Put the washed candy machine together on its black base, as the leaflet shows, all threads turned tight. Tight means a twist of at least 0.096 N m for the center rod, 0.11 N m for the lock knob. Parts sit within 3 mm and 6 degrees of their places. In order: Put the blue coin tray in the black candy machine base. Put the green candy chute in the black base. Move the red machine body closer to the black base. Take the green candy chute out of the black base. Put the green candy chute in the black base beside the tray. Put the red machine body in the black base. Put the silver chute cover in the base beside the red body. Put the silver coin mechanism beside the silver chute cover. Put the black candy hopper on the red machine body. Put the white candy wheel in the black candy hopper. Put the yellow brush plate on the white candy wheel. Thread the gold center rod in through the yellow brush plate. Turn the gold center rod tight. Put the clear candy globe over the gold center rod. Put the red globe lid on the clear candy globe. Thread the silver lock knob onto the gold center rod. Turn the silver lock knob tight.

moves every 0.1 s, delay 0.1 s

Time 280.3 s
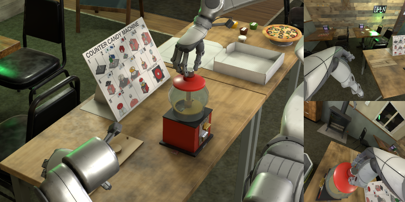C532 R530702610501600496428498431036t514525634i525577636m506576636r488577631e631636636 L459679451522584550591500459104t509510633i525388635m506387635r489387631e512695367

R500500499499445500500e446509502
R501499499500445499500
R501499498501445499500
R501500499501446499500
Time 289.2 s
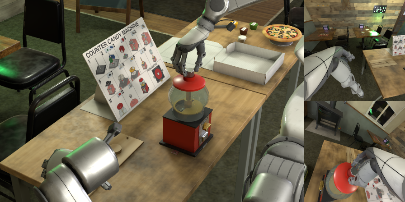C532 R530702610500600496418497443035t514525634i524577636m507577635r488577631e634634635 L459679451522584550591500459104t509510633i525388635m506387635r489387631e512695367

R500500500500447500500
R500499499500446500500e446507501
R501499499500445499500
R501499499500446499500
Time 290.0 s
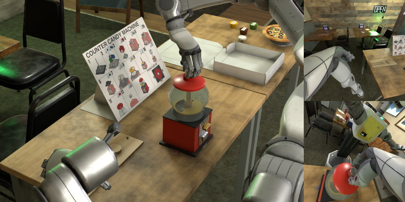C532 R530702610503600499559497420035t514525634i524577636m507577635r488577631e595641634 L459679451522584550591500459104t509510633i525388635m506387635r489387631e512695367

R501499500502445499500e466478475
R501499500502445499500e472466470
R502498500502446499500e482467472
R503498500502446500500e491470476
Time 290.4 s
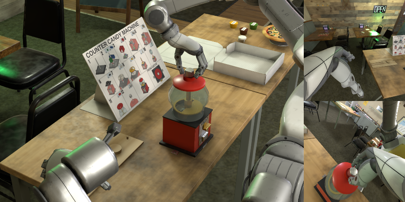C532 R529702610503600502599498487035t514525634i524577636m507577635r488577631e582633624 L459679451522584550591500459104t509510633i525388635m506387635r489387631e512695367

R502498501502446500500e499471480
R502498502502445500500
R502498501502445500500
R502498501502446501500e522485501
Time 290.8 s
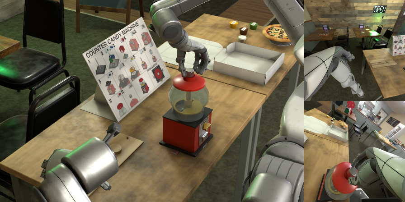C532 R530702610500600503577498563035t514525634i524577636m507577635r488577631e582621617 L459679451522584550591500459104t509510633i525388635m506387635r489387631e512695367

R502498501501446501500
R502498501501446501500
R501498501501446501500
R501499501500446501500
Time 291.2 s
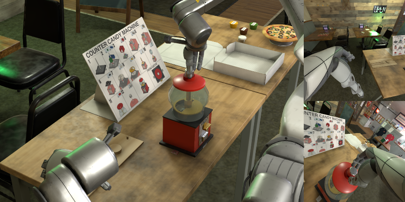C532 R530702610497600503509497600035t514525634i524577636m507577635r488577631e595617621 L459679451522584550591500459104t509510633i525388635m506387635r489387631e512695367

R501499501500445501500
R502498501500446502500
R502498501500448502500
R502498501500459502500e544520510
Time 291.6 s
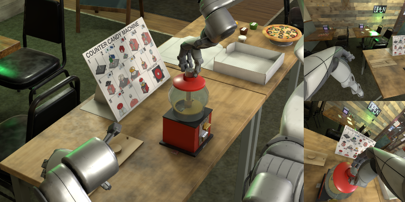C532 R529702610497600500434498575035t514525634i524577636m507577635r488577631e618623630 L459679451522584550591500459104t509510633i525388635m506387635r489387631e512695367

R501498501499472502500
R500498500499485502500
hold
hold
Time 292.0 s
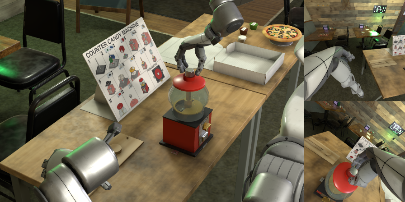C532 R529702610496600499412497547035t514525634i524577636m507577635r488577631e631629633 L459679451522584550591500459104t509510633i525388635m506387635r489387631e512695367

hold
R502500501t500501500i500498500m500499500r500499500
Rt501505500i500495500m500496500r500495500
Ri500495500m500495500
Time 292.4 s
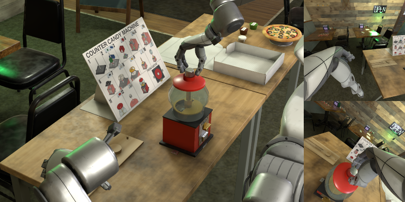C532 R529702610495600498412497547034t514526634i524576636m507576635r488576631e632630633 L459679451522584550591500459104t509510633i525388635m506387635r489387631e512695367

R501499500t501504500i500494500m500495500r500495500
Rt501504500i500494500m500495500r500495500
Rt500501500i500499500m500495500r500495500
Rt500499500m500495500r500495500
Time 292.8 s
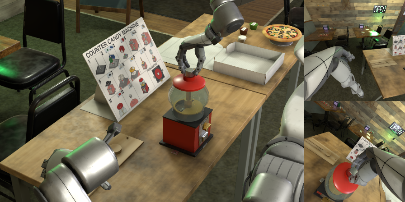C532 R529702610495600498412497547025t515530634i525571636m507570635r488570631e632630633 L459679451522584550591500459104t509510633i525388635m506387635r489387631e512695367

Rt501507498i500494498m500499499r500495500
Rt501514496i499490497m500498498
Rt501513497
Rt501514497i499490498m500497499
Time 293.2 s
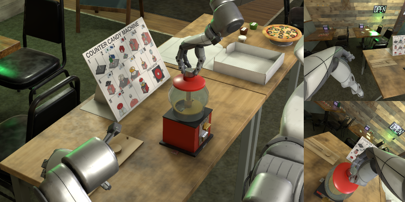C532 R529702610495600498412497547023t515531634i525570636m507570635r489564631e632630633 L459679451522584550591500459104t509510633i525388635m506387635r489387631e512695367

R502499500500508500500t501513497
R502499499500518500500t501513496i499490497
R501499499500532500500t501514496i498489497m500496499e466481491
R500500499500545499500t501516495i498487496m499495498
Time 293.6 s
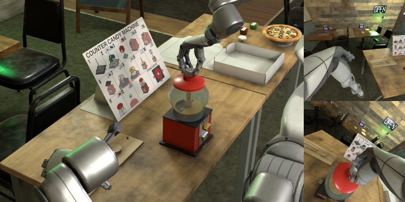C532 R530702610495600498422497563022t515532634i525570636m507570635r489564631e629628632 L459679451522584550591500459104t509510633i525388635m506387635r489387631e512695367

R500499499500553499500t501518495i498486496
R500499499500555499500t501518494e436482479
R500499500501554499500t501518495
R501499500501554499500t501518494i498487496
